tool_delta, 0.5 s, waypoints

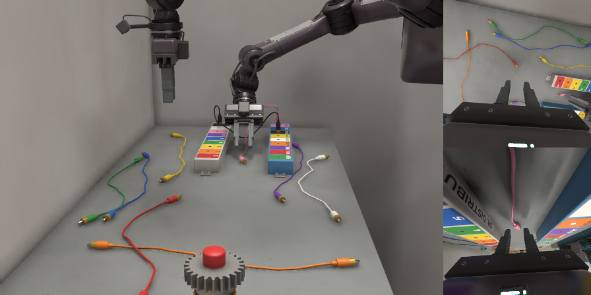R 56 394 1386, -5 72 -69, 100 0 -7, 27. L -114 197 1077, 0 100 0, 3 0 100, 27. Base. Camera 437, 0 28 96, 100 1 0

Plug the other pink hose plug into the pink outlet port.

R492501540499500499500 L500500500 B500500500
